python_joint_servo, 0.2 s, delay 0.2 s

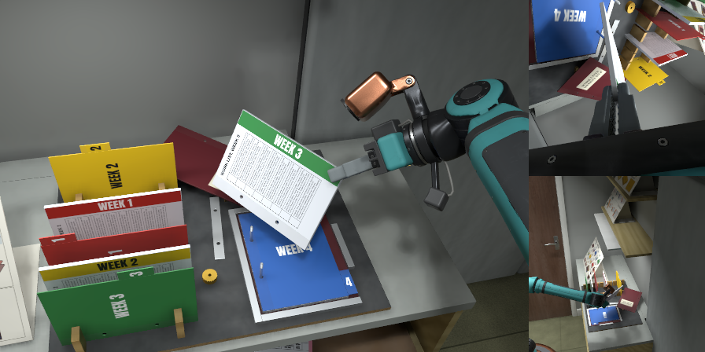R joints 59 -3 106 52 77 -56, 509 -407 1012, 70 32 -64, 5 87 50, 5. Base. Camera 294 137 1572, 38 -59 -71, -81 -58 5
arm.servo_j([1.024, -0.052, 1.851, 0.909, 1.338, -0.980])
arm.gripper.move(0.005)
base.move(0.000, 0.000, 0.000)

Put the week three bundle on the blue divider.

arm.servo_j([1.145, -0.130, 2.124, 1.271, 1.323, -0.791])
arm.gripper.move(0.000)
